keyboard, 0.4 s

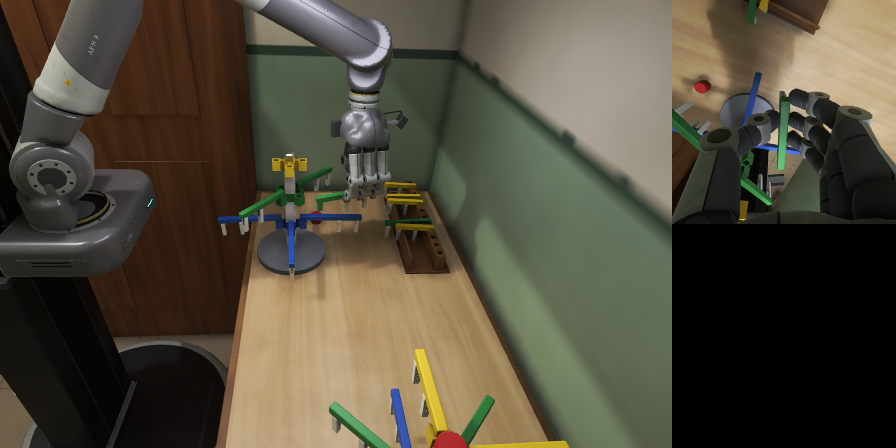R 66 451 769, 0 100 -8, 37 -8 -93, 6, tips 0 -16 175, 30 14 178, 0 14 178, -30 14 178. Base. Camera 675, 2 58 81, 100 -4 0

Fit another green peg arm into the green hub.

> a31 r11 s29 e41 x6
